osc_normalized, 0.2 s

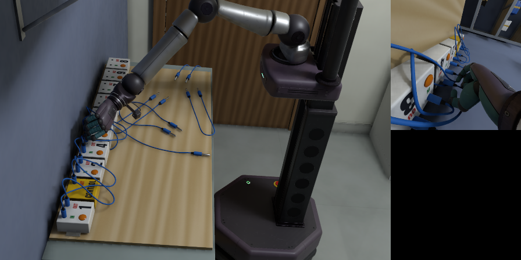R 765 373 105, 88 21 -44, -23 97 1, 12, tips 18 28 107, 18 65 108, 7 44 73, -10 40 66, -21 39 60. Base. Camera 456 1613 1111, -4 -79 -61, -100 -1 7

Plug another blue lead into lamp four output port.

[-0.002, 0.002, 0.003, 0.000, 0.000, 0.000, 0.77, -0.003, 0.000, -0.006, 0.000, 0.000, 0.000, 0.000, 0.000, 0.000, 0.000, 0.000, 0.000, 0.000, 0.000, 0.000, 0.000, 0.000, 0.000]
